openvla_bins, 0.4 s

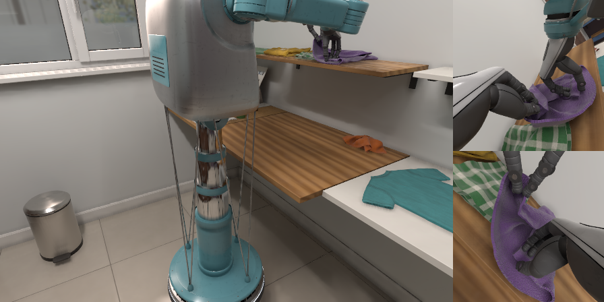R 442 -400 1221, 1 91 41, 79 -26 55, 20, tips 15 29 124, 21 64 125, 4 64 125. L 421 -508 1276, 37 90 25, -85 21 48, 0, tips 17 -38 125, 22 -52 126, 3 -48 125. Base. Camera 1328, -2 -91 -41

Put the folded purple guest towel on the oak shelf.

132 125 130 128 128 128 23 128 132 128 128 124 129 128 124 129 128 128 128 128 128 128 0 128 128 128 128 128 128 128 128 128 128 128 128
